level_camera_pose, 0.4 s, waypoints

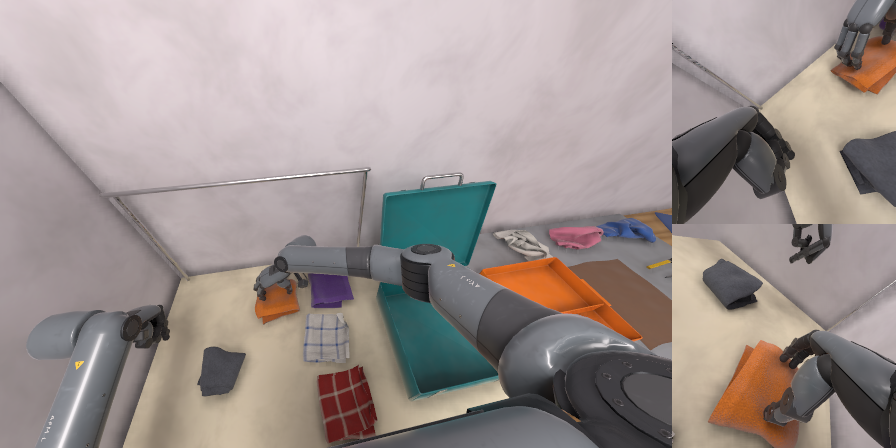R -203 703 371, -1 100 0, -99 -2 -16, 68, tips 16 4 124, 27 88 125, 6 89 125, -16 89 121. L -449 615 202, 3 98 -20, 18 -20 -96, 0, tips 23 -44 81, 24 -48 124, 6 -44 75, -13 -40 67. Base. Head -10 45. Camera 757, 0 71 71, 100 0 0
R449676343499600500401498484068t500500500i500500500m500500500r500500500 L388654300503598480518480404000t500500500i500500500m500500500r500500500 B500500500 E500500

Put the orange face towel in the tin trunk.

R449681343499600500401498484068i500499500 Li500500501
